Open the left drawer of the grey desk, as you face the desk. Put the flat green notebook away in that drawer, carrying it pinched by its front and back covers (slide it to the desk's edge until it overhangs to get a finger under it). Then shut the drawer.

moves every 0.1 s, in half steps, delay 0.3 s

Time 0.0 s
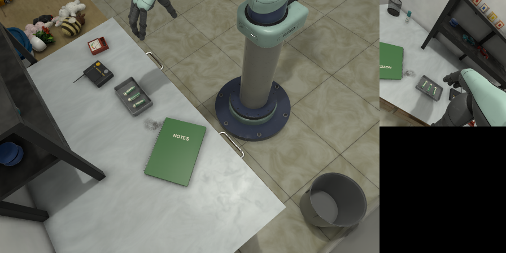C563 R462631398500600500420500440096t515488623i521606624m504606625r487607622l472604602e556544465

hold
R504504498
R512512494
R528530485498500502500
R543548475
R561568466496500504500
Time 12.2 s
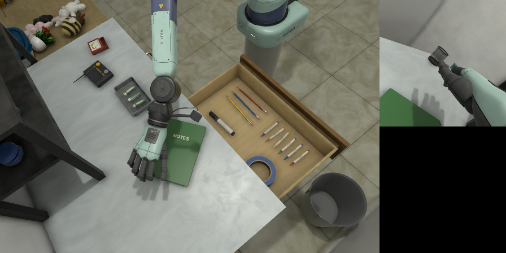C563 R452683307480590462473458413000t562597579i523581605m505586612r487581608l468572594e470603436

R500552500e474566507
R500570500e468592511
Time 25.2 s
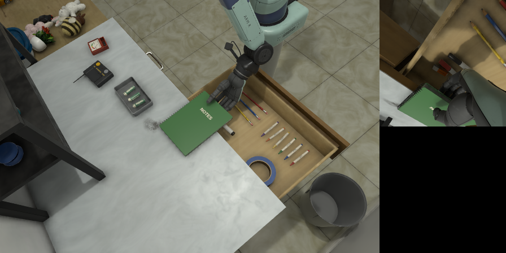C563 R494699370422505438504600503027t515526624i521568626m504568626r488568622l472570609e497583411

hold
Rt500505500i500493499m500494499r500495500l500495500
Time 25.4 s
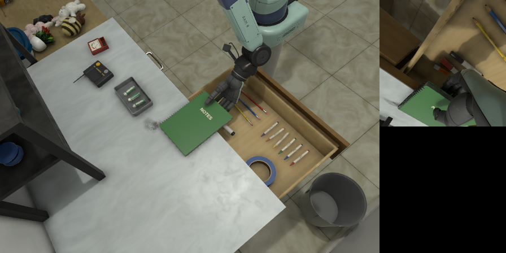C563 R493699369422505438504600503027t515526624i521568626m504568626r488568622l472570609e497582412

R500500500
Rt500505500i500494500m500495500r500495500l500495500
Rt500504500i500496500m500496500r500495500l500495500
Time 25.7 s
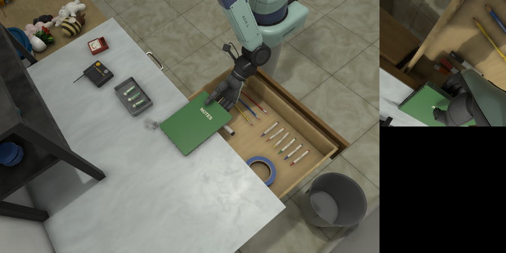C563 R493699369422505438504600503026t515526624i521567626m504567626r488568622l472570609e497582412

Rt500504500i500496500m500496500r500495500l500495500
Rt500504500i500495500m500495500r500494500l500495500
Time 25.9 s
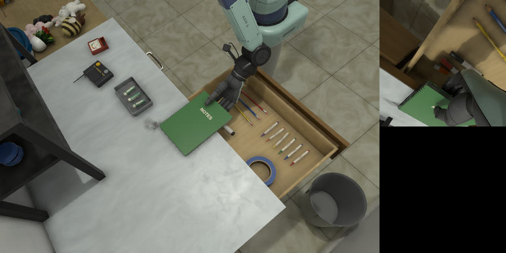C563 R493699369422505438504600503018t515530624i521562625m504563625r488565622l472566609e497582412

Rt500502500i501500500m500498500r500494500l500494500
Rt501513495i500493497m500497498r500497499
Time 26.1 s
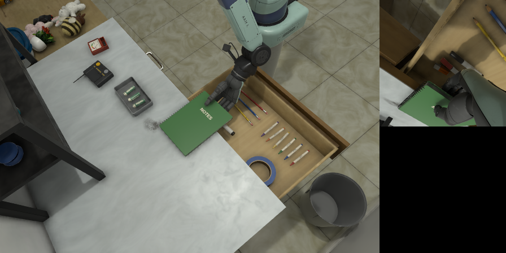C563 R493699369422505437504600503014t515532624i521560625m504561625r488562622l472564609e497582412

Rt503528488i499486494m500494496r500495498
Rt505538480i498481491m500491495r501493497l501497499
